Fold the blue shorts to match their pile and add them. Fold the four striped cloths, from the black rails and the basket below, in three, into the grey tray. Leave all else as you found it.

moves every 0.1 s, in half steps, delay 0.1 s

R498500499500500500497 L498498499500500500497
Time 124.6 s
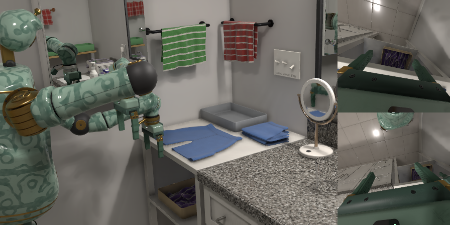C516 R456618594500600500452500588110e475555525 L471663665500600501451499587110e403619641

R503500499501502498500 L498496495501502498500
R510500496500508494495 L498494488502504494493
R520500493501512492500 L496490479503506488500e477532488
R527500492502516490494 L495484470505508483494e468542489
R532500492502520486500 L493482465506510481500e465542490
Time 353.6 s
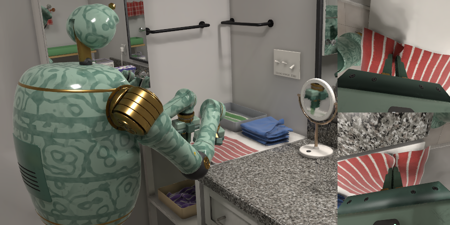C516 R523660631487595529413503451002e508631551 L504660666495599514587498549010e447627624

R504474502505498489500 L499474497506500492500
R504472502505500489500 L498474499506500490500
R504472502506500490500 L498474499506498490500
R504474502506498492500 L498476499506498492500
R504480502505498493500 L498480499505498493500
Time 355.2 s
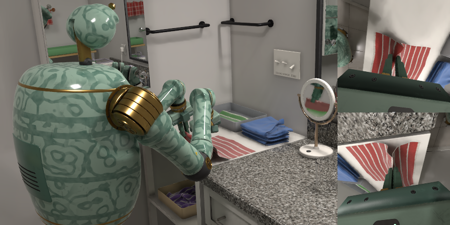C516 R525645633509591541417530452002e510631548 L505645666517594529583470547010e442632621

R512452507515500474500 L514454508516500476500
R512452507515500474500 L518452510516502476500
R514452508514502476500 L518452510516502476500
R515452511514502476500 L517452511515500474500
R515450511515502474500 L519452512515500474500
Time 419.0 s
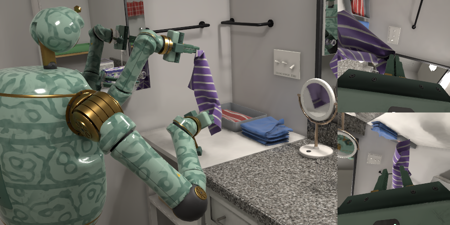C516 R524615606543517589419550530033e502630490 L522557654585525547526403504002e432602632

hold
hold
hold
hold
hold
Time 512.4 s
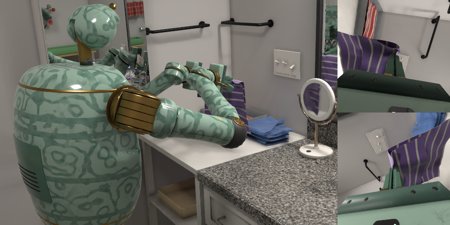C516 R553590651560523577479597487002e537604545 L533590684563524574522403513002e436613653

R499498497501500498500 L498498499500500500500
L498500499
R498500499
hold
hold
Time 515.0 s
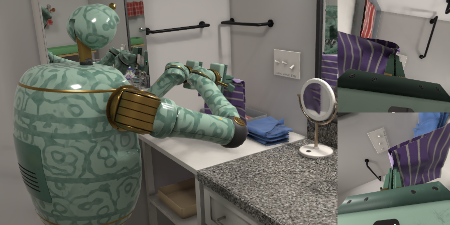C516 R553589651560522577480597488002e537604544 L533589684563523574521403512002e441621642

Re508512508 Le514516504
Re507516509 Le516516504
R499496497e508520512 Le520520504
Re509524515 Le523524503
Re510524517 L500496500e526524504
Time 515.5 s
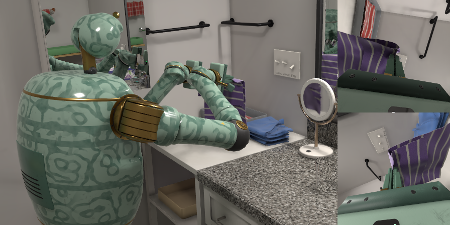C516 R553589651560522577480597488002e539608547 L533589684563523574521403512002e444625643

Re511524520 Le528524505
Re510526522 Le528526505
Re510526522 Le529526503
Re510526522 Le529524503
Re510526522 L498498499e529524503
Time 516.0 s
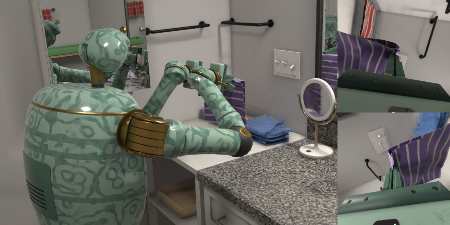C516 R553589651559523577479597488002e542615552 L533589684563523574521403512002e452632644

Re510524524 Le529522503
R498498499e509522521 L499500502e527520503
R498500499e508520518 Le525516502
Re506518516 Le521514502
R501500498e505514513 L498500499e516512502
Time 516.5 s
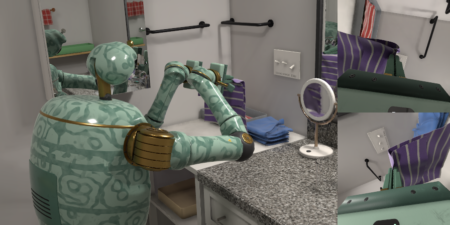C516 R553589651560522577480597488002e544621558 L533589684563523574521403512002e460638645

Re504512510 Le513510501
L500502500
L500500500
hold
hold
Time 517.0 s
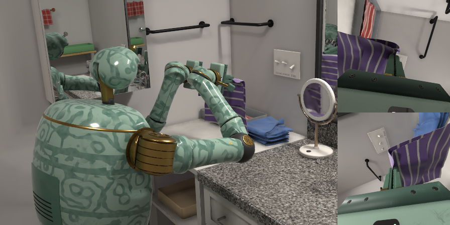C516 R553589651560522577480597488002e545623560 L533589684563523574520403512002e463640645

hold
hold
hold
hold
hold
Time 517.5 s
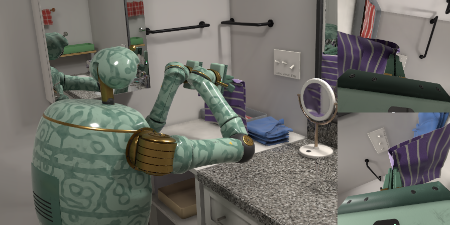C516 R553589651560522577480597488002e545624560 L533589684563523574521403512002e462640645

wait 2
L498498499
hold
B502500501
B504500502
B506500503
B508500503
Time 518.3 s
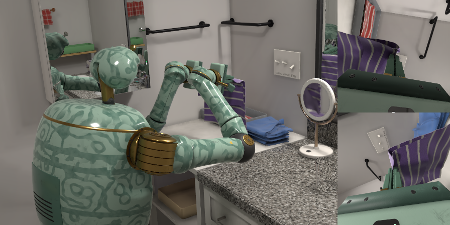C516 R553589652559522577480597488002e546624561 L533589685563523574520403512002e463640646

B509500504
B511500505
B513500506
B515501507
B516501508
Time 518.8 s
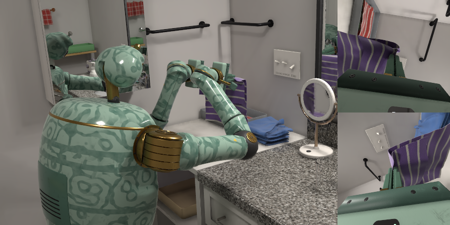C516 R556589658558522578480597487002e550624567 L535589690562523575520403513002e465640650

B517500508
B517500508
B519500509
B520500509
B520501509
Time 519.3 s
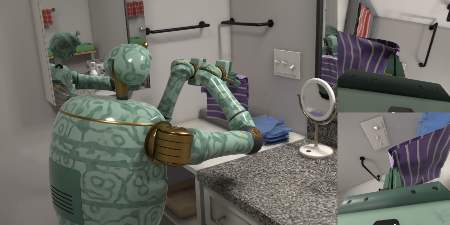C516 R559589669555522580480597487002e556624577 L537589700559523577520403513002e469640658

B520501510
B520500510
B521500510
B521501510
B521501509
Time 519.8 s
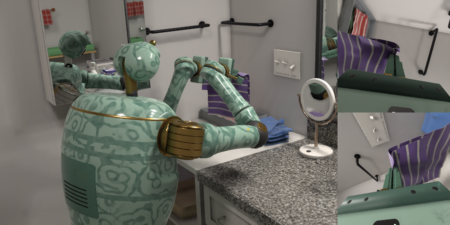C516 R562589681552522582481597486002e563624590 L540589712557523579519403514002e473640667

B520500509
B519500509
B518501509
B517501508
B516500508
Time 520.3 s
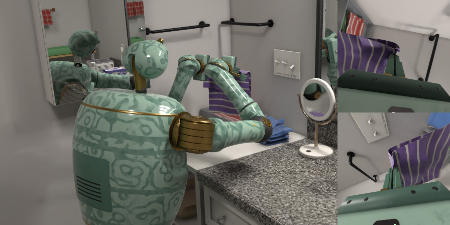C516 R565589694549522584481597485002e569624602 L542589724554523581519403515002e476640676

B515500507
B514500506
B512500506
B510500505
B509500504
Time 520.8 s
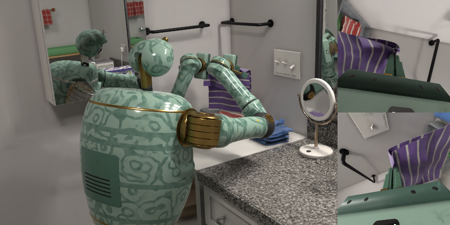C516 R567589703547522585482597485002e573624611 L543589732551523583519403515002e479640683

B507500503
B505500502
hold
hold
hold
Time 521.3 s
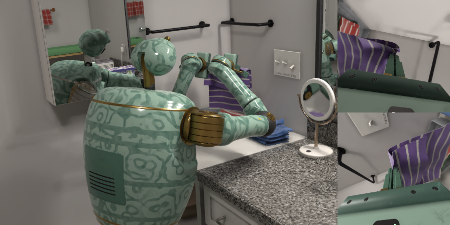C516 R568589707546522586482597485002e575624615 L543589736551523583518403516002e480640686

hold
hold
hold
hold
hold
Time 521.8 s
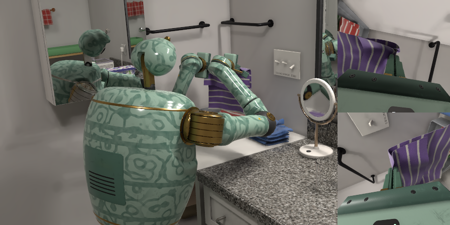C516 R568589707546522586482597485002e575624615 L543589736551523583518403515002e480640686

hold
hold
hold
hold
hold
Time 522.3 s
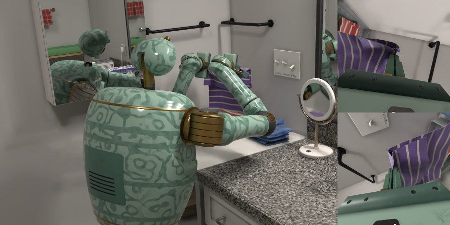C516 R568589707546522586482597485002e575624615 L543589736551523583518403515002e480640686

hold
hold
R497498503501502498500 L498498504
R495500507501504498500 L498500510501502498500
R493502512501506498500 L498500516503504499500
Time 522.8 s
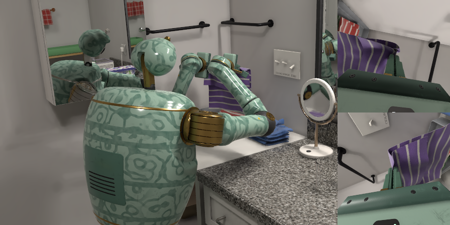C516 R568589707547522585482597485002e574624616 L543589736551523583518403515002e479640686

R491502516501508498500 L498502521503504497500
R489502517502510496500 L498502525503504497500
R489502517502512496500 L500502526503504497500
R490502520503512497500 L500502526503504497500
R488502519503510497500 L500502526503504497500
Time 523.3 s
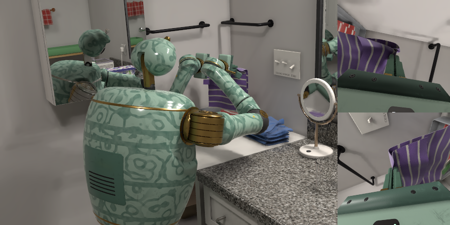C516 R565590712555520581483598488002e570623620 L543590743554520582517402512002e475640690

R488504519501510498500 L497502527503504497500
R488504519501510498500 L497502527503506499500
R488502519501508498500 L499504528501508498500
R489504521501506498500 L499504528501508498500
R492504520503506499500 L499504528501506498500
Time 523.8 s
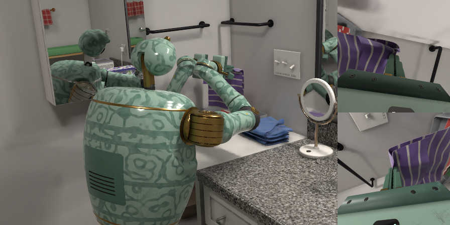C516 R563591718563518576484598490002e563621626 L543591751559517579516402510002e469640695

R490506518503506499500 L500506526503506499500
R492510514501508498500 L502508520502508501500
R494512508500508500500 L503514514499506502500
R498516506499506502500 L502516510499506502500
R498520504498504504500 L504522506499504502500
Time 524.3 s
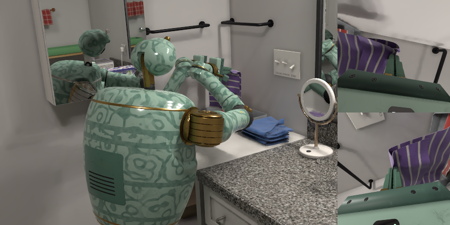C516 R561594722568517572484598492002e557620629 L544594757564517575517402509002e465640699

R499520502498502504500 L503520503499504502500
R500516500499502502500 L502514501499502502500
L500508500
R499500497
hold
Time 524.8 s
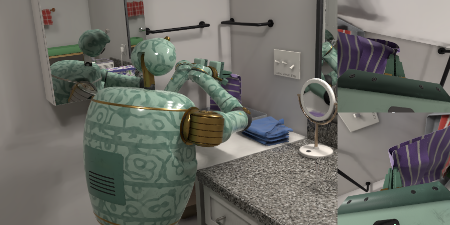C516 R561598723569519570482598491002e556622630 L545599758565519573518402509002e463641699

hold
hold
hold
L500496500
R499496497
hold
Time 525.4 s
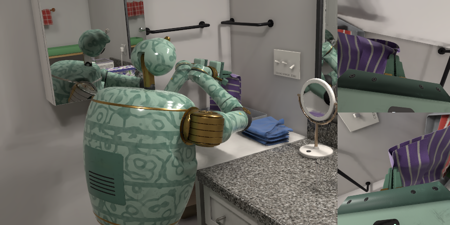C516 R561598723568519570482598491002e556622630 L545598758565519573518402509002e463641699

L498498499
hold
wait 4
R499506497499500502500 L500506500499500502500
R501514498 L501514498
R504520500499500502500 L504520500499500502500
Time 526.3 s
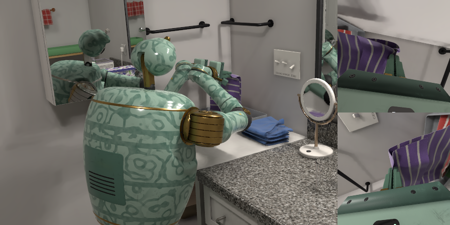C516 R561599723568520570481598491002e556622630 L545599758565520573519402509002e463641699

R508524501499500502500 L507524503499500502500
R514526504499500502500e509504493 L510526506
R517526507499500502500e512500492 L516524509499498502500
R520524510 L520524510
R523524512499500502500 L521524511501498503500
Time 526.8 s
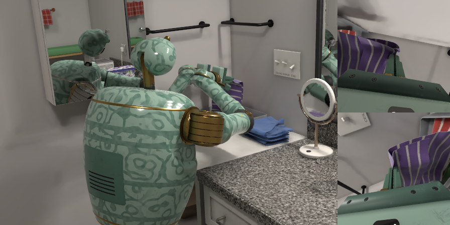C516 R564606724568522570479597490002e558624628 L548606760565522573521403510002e462643698

R523524512498498504500 L521524511498500504500
R522522509497498503500 L520522508498500504500
R522522509497498503500 L520522508498498504500
R521524511498498504500 L520524510498498504500
R521524511498498504500 L520524510498498504500
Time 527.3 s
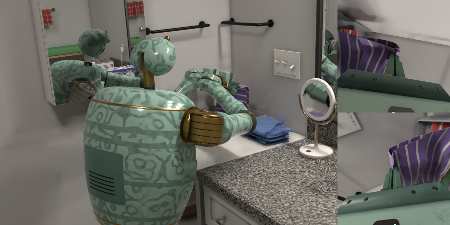C516 R571613728566525571476596488002e560625627 L554613763563525574524404512002e465641697

R521524511498498504500 L520524510498498504500
R521522511498498504500 L520522510498498504500
R521522511498498504500 L520522510498500504500
R521522511498498506500 L520524508498500504500
R520522510 L520522508498498504500
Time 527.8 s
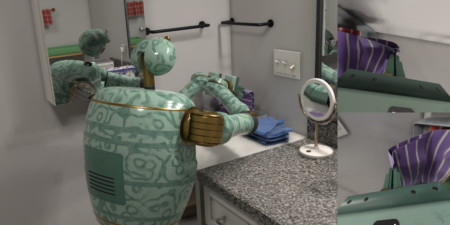C516 R577620732564529571473595486002e561625626 L560620767561528574527405514002e468639697

R520522510498498504500 L520520508498498504500
R521522511498498504500 L520522510498498504500
R521522513498498504500 L520522510498498504500
R521522513498498504500 L520522508498500504500
R520520510498498504500 L518520510498500504500
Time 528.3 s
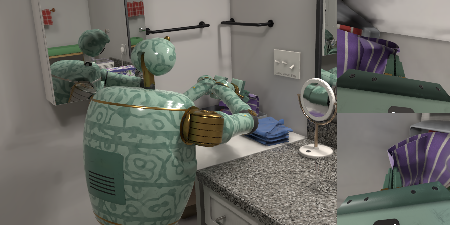C516 R583627735562532571470594484002e561624626 L566627770559532574530406516002e473634695

R518518510498500504500 L518518510498498504500
R515514506498500504500 L515514506498498504500
R511508505 L509510504
R506502502 L504504500
R500500500
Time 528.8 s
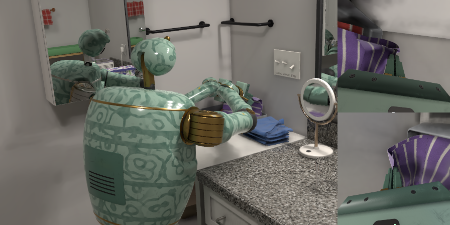C516 R588631737561535571467593483002e560623627 L570631772557534575533407517002e477629694

hold
R501498498
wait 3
R493500495499500502500 L493500495498500504500
R488502493498498506500 L488502493496500505500
R485506489495498507500 L482506490496500505500
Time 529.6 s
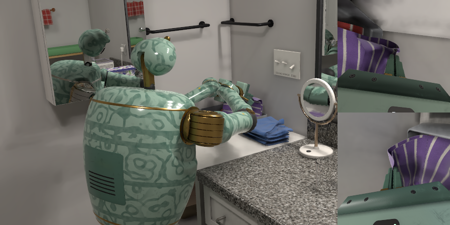C516 R587631737561535571467593482002e560623627 L569632772557535574534408518002e477629694

R481510488495500507500 L479508489497500507500
R477514488494500510500 L478514486495498511500
R477516488492498514500 L478516486492498514500
R479522487491498516500 L478522486491498516500
R479526487490500518500e503504499 L479524489490500518500
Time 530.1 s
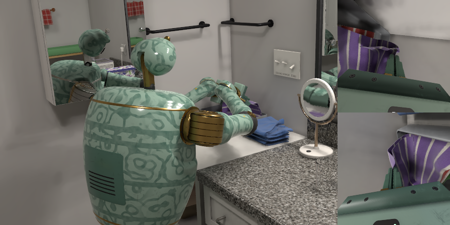C516 R582635734556544570459588477002e561626626 L564635769553543573541412523002e475634694

R479526489490500520500 L477526488490500520500
R481524488490498520500 L477524488490498520500
R478524486490498520500 L478522486490498520500
R478524486487500521500 L478524486489500521500
R477524488486500522500 L478526486486500522500
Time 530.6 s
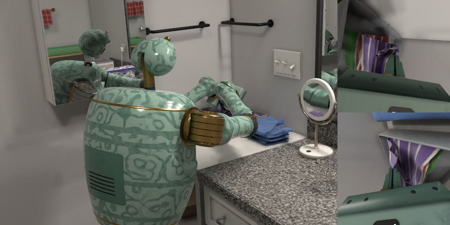C516 R577642732547558566446578470002e561627626 L558641766545557569554421530002e475635694

R478524486487500521500 L478524486486500522500
R478522486491500516500 L478520486490500518500
R478520486493500512500 L477520488493500512500
R478518486494500510500 L477520488494500510500
R479516487494500510500 L479516489495500511500
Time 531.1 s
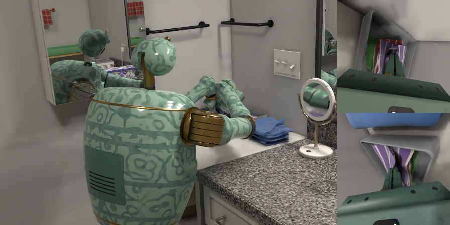C516 R571649728535573559433563462002e559629626 L552649762533572562568437538002e476635693

R484512491496500509500 L482512490496500509500
R488508493498500506500 L488508493
R493504495 L493504497498498504500
hold
L499498497500500500500
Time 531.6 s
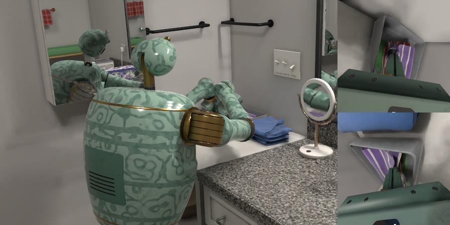C516 R567652726530577557429558460002e558631626 L548652760528576559571443540002e475638692

hold
hold
R496498498 L496498498
R493500495 L493500497
R492500494 L490500498
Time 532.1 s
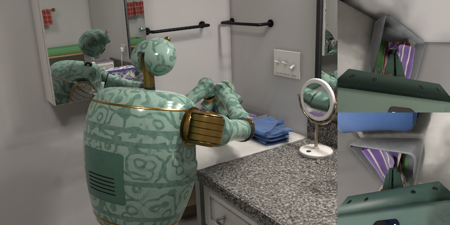C516 R567652726530577557429558460002e558631626 L548652760528576559571443540002e475638692

R493500497500500500510 L492498499500500500510
R496498498499500502506 L498498499500500500506
R500496500499500502512 L503496499
R504494502 L504494500500500500508
R504494502 L504494500
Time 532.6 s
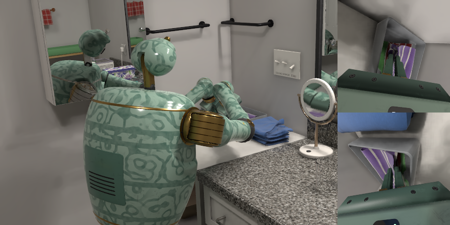C516 R566652725530577556428557460014e558632626 L547652760528576559571443540007e474639692

R500492500 L500492500
R496490498 L496490498
R492484494 L493484495
R490480494 L490482494
R490480494 L490480494
